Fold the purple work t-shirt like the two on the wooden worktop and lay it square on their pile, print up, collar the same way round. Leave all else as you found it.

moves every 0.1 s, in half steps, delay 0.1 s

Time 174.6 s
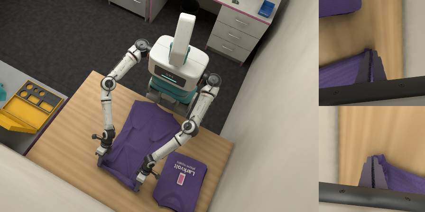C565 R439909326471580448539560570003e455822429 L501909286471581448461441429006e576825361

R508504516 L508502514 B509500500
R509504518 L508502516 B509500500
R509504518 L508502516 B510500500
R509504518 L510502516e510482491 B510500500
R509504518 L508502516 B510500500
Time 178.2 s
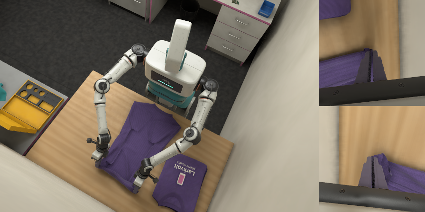C565 R437901322479590461543544579003e450815419 L499901283477587457458451423006e575816349

R498484492509500495500 L496482493505500497500
R499492496506500498500
L498496499502500499500
hold
R500500500
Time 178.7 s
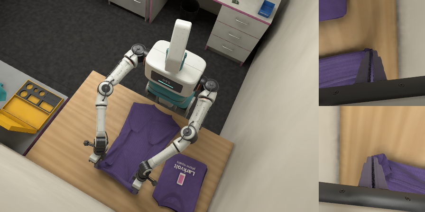C565 R437899321481592466544539581003e453815416 L499899282478589461457455422006e572817350

hold
hold
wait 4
R499500498501500498540 L499500498500500500538
R497498497501500498540 L499498496
R499496498500500500540 L498496499
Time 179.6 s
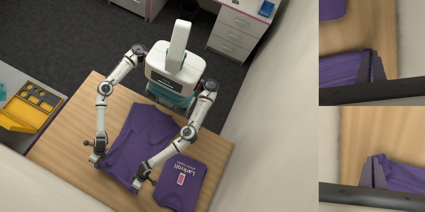C565 R437899321481592466545539581003e454816416 L499899282478589460457455422006e572817351

R500492500500500500540 L501492502
R501478504500500500524 L502478508
R505464509 L506464509
R507454513 L510456514
R508454514 L511454518
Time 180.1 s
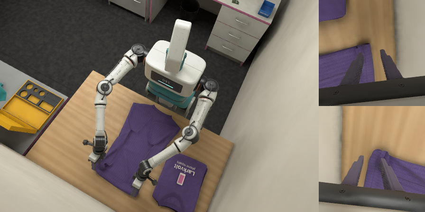C565 R437894322481592466544539581043e452812417 L499894283478589460457455422044e574813349

R506464513 L508464516
R504478507 L505478511
R503492503
L500498500
R500500500
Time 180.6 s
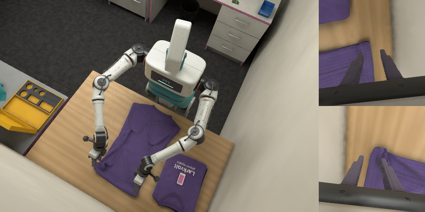C565 R439886324481592466545539581044e448806421 L501886286478589460457455422044e580806347

hold
B499500500
B493500500
B482500500
B469500500
B458500500
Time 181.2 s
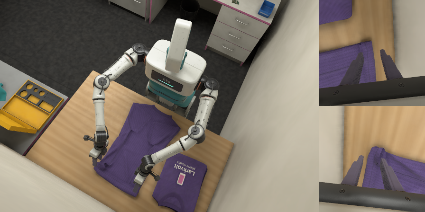C565 R440887327481592466545538581044e450806423 L502886289478589461457455422044e581806350

B449500501
B442500501
B439500500
B438500500
B440500500
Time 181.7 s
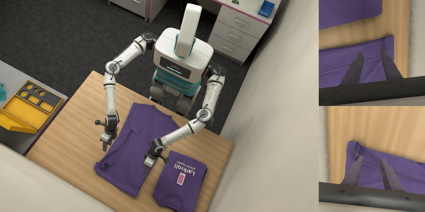C565 R456886355481592466544539581044e467806454 L518886317478589460457455422044e599806381

B444500501
B452500501
B461500500
B473500500
B485500500
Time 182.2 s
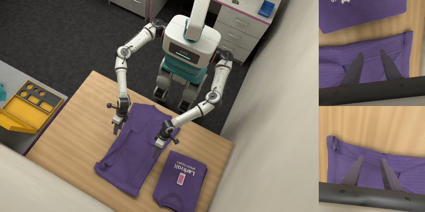C565 R468886378481592466544539581044e477806474 L531885339478589460458455422044e609806400

hold
hold
hold
hold
hold
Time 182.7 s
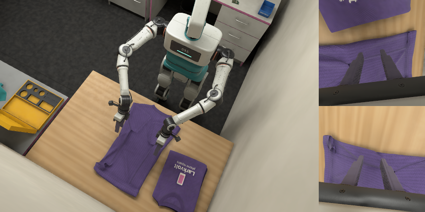C565 R470886381481592466544539581044e479806477 L532886342478589460457455422044e611806403

hold
hold
hold
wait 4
R510504506504492501497 L506500509501508496497
R520506513507484504500 L513502517501516489500
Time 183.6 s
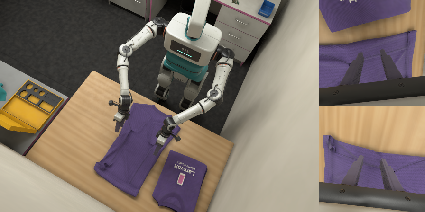C565 R471886381482593467542538582044e479806477 L533886343478590461455456423044e612806403

R525508518510478506500 L516502521501520487500
R524508521511476503500 L519502524503522487500
R528512520511476503500 L519502526505526486500
R532512520511474503500 L519502526504528484500
R533512522513472503500 L520502528504528484500
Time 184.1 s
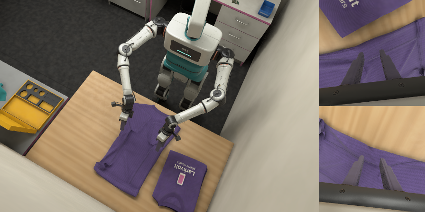C565 R478889387485595472520531593041e478806477 L538886350482593468433464435041e616804402

R533510524513470503500 L522504529504528484500
R537512523513468503500 L523504531505530486500
R535512524513468503500 L525504533507532486500
R538514525513468503500 L523504533507532486500
R538514527513468503500 L523504533507534486500
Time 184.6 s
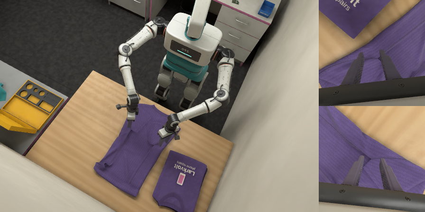C565 R488892393489597480491519598041e479806477 L544887359487596477413478456041e620802401

R538514527513466501500 L523502533507534486500
R536514526513466501500 L523502533507534486500
R536512526512466499500 L523504533507534488500
R536512526512468499500 L523504531510532489500
R535512524510468499500 L523504531510532489500
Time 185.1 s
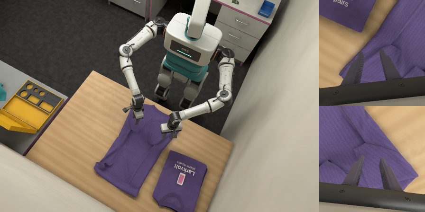C565 R498896401494599489460508591041e479807476 L550888368493599487401491486041e624802401

R535512522510468497500 L522504529508532492500
R533512522510470497500 L522504529508530492500
R533512522510472497500 L520502528508528492500
R530510521510474497500 L517502526509526494500
R526510520508476498500 L517502525507526494500
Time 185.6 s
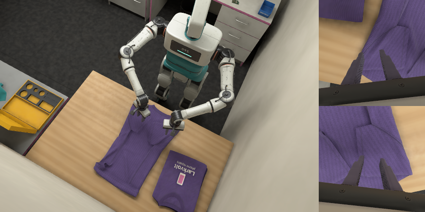C565 R507899407498600496436501577041e481809475 L556889376497600496401498514041e627802400

R525510516505476497500 L518502522507524494500
R522508515505480497500 L513502519507520496500
R513504509504488499500 L507502511
L503502503502504499500
hold
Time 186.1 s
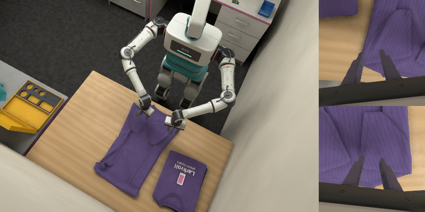C565 R512901410500600500425500566041e482810475 L559889380500600500404500529041e629803400

hold
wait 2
R501516502
R501532504
R503538503
R503538503
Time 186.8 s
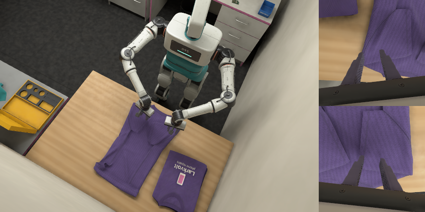C565 R512905410500600500425500566041e482813474 L559890379500600500404500529041e629803400

R501534504
R501526502
R500518500
R500514500e502502499
Re501498498 Le498490501
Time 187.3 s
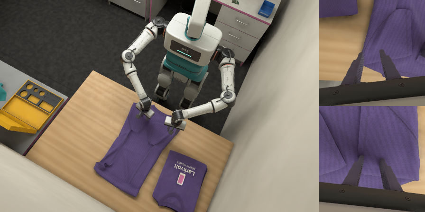C565 R512912411500600500425500566041e483816474 L559890379500600500404500529041e629803400

hold
hold
hold
R500506500500500500496 L500500500
hold
hold
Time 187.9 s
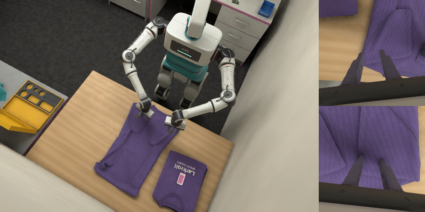C565 R512913411500600500425500566041e483816474 L559889380500600500404500529041e628801400

hold
hold
R499506502500500500496
hold
hold
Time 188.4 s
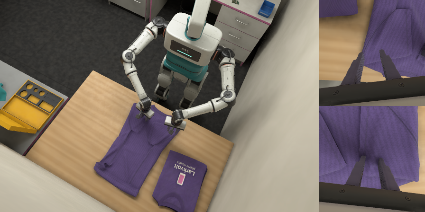C565 R512913411500600499425500567034e483816474 L559889380500600500404500529041e628801400

hold
R499506502502500499496
hold
hold
hold
R501506502500500500495
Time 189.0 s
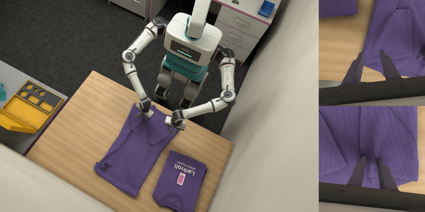C565 R512913411500600500425500567030e483816474 L559889380500600500404500529041e628801400

hold
hold
hold
R499506502502500499496
hold
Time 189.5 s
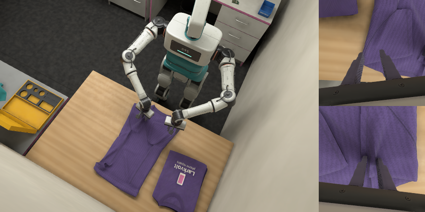C565 R512913411500600500425501567021e483816474 L559889380500600500404500529041e628801400

hold
hold
R501506502501500502496
hold
hold
hold
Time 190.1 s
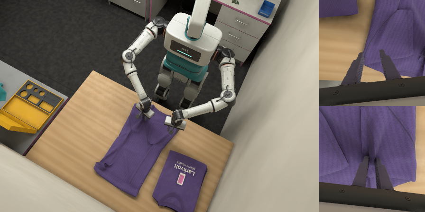C565 R512913410500600500425500567018e483816474 L559889380500600500404500529041e628801400

R499506502500500500495
hold
hold
R499506502502500499500
R499506502502500499495
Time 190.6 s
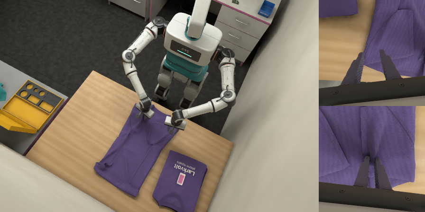C565 R512912410500600499425500567014e483816474 L559889380500600500404500529041e628801400

hold
hold
hold
R501506502500500500495
R501506502500500500495
hold
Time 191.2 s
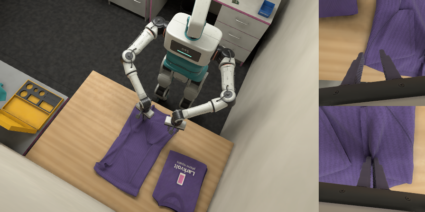C565 R512912410500600499425500567006e483816474 L559889380500600500404500529041e628801400

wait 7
R497500503
R495490505
R491478506
R491472504
R495480503
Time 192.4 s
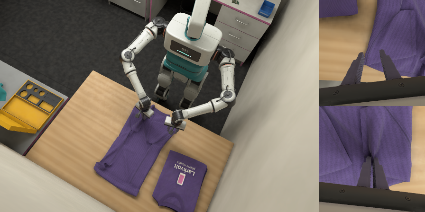C565 R511910411500600500425500567006e482814475 L559889379500600501404500529041e628801400

hold
hold
hold
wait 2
L495516505
L493536514
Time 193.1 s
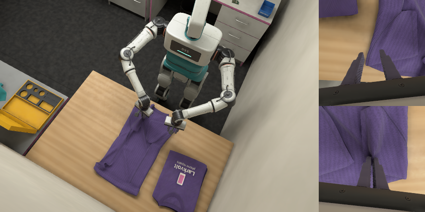C565 R510908412500600500425500567006e481813475 L559890380500600500404500529041e628802400

L487554522500502500500
L482562527498504501500
L484564527498504501500
L488562524500504500500
L491550515
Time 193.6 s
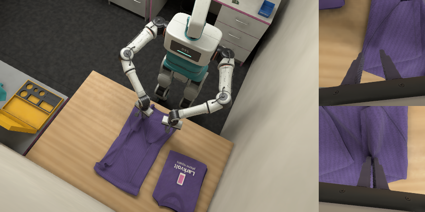C565 R510908412500600500425500567006e481813475 L555905386500600500405500531041e623810400

L494536508
L499524504
L501518502
L500512500
hold
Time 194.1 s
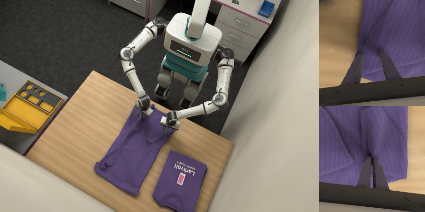C565 R511908412500600500425500567006e481813475 L554913388500600500405500532041e621814401

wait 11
R498502499
hold
hold
R499500498
hold
hold
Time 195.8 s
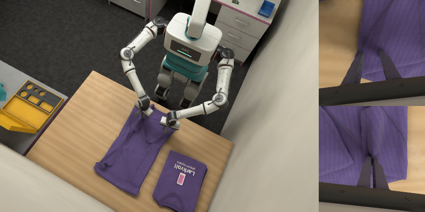C565 R510908412500600500425500567006e481813475 L554913388500600500405500532041e621814401

R492496502
R485490506
R483488507
R483490507
R481490505
R481488507
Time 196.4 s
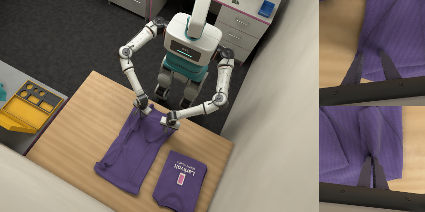C565 R507905413500600499425500566006e478812478 L554913388500600500405500532041e621814401

R481488507
R481490507
R479490508
R477490508
R477488508
